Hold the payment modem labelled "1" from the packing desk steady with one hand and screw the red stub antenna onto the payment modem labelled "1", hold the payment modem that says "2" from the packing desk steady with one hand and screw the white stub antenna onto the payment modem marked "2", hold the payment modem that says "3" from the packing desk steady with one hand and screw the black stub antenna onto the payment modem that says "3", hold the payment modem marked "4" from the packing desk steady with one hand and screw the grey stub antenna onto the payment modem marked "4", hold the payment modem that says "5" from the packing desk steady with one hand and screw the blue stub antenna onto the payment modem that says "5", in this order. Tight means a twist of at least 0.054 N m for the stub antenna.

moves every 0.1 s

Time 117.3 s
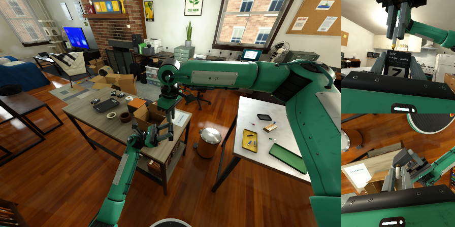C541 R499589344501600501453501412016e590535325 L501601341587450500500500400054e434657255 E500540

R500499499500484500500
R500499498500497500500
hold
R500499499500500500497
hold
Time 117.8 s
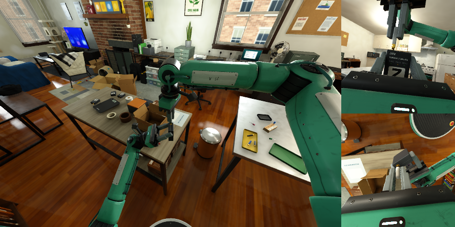C541 R499589344500600500459501409013e590535325 L501601341587450500500500400054e434657255 E500540

R500500499500500500497
hold
R500499498500500500497
hold
R500499499500502500500
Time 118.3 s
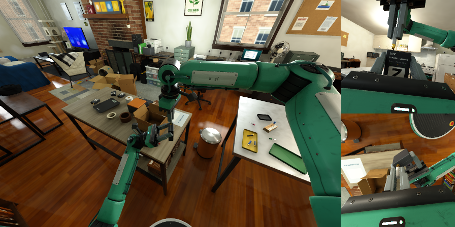C541 R499589344501600500459501409009e590535325 L501601340587450499499500400054e434657255 E500540

R500499499500520500500
R500499499500544500500
R500499498501557500500e498488497
R500499498501560500500
R500499498501560500500
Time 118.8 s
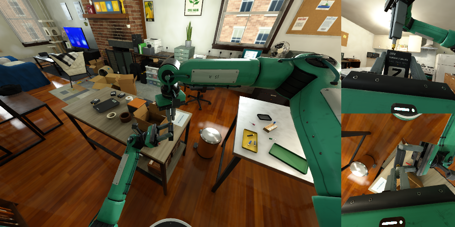C541 R499589344501600500404501472009e590531324 L501601341587450499500500400054e434657255 E500540

R500499499500561500500e498486496
R500499499500561500500
R500499498501560500500
R500499498501560500500
R500499498501561500500e496485495
